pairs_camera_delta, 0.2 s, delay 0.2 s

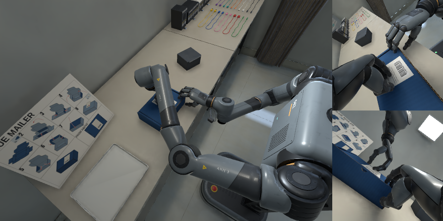R 97 -56 877, -55 12 82, -65 -68 -34, 42, tips 17 18 123, 26 75 124, 6 77 124, -15 76 121. L -30 -51 846, -7 71 70, -54 56 -63, 18, tips 17 -28 124, 25 -61 124, 6 -63 123, -14 -66 121. Base. Camera 1565, -4 -55 -84

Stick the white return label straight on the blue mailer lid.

R: position x=-2 y=+2 z=+6 rotation rx=-0.5 ry=+0.5 rz=-0.5 grip=-1 thumb thumb_x=+0 thumb_y=+0 thumb_z=+0 index index_x=+0 index_y=+0 index_z=+0 middle middle_x=+0 middle_y=-3 middle_z=+1 ring ring_x=+0 ring_y=+0 ring_z=+0 | L: position x=+28 y=+25 z=-2 rotation rx=-0.7 ry=+0.1 rz=+0.5 grip=+8 thumb thumb_x=+0 thumb_y=+0 thumb_z=+1 index index_x=+1 index_y=-8 index_z=+2 middle middle_x=+0 middle_y=-8 middle_z=+4 ring ring_x=+0 ring_y=+0 ring_z=+0 | base forward=+0 left=+0 turn_left=+0.0
